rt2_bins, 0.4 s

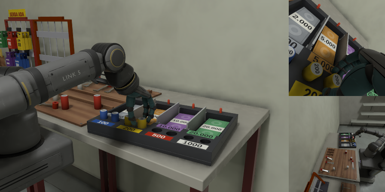R 291 -246 52, 2 1 -100, 99 -14 2, 31, tips 13 18 104, 18 61 105, 3 62 105. Base. Camera -235 -670 324, 76 59 -29, 61 -79 -1

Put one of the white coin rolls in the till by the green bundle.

0 129 128 142 128 128 128 150 128 126 128 128 130 128 128 130 128 128 128 128
